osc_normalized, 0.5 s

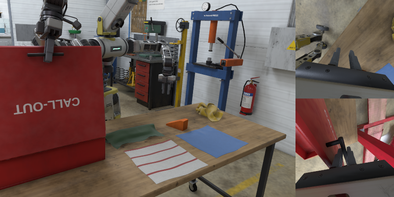R 322 -693 454, 13 -31 -94, 87 -42 26, 15. L 363 250 143, 0 0 -100, 100 1 0, 28. Base. Camera 1002 -1257 573, -44 85 -28, 88 47 5

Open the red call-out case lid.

[-0.058, -0.029, 0.004, 0.000, -0.003, -0.014, 0.73, 0.015, -0.026, -0.002, -0.001, 0.001, -0.020, 0.49, 0.000, 0.000, 0.004]
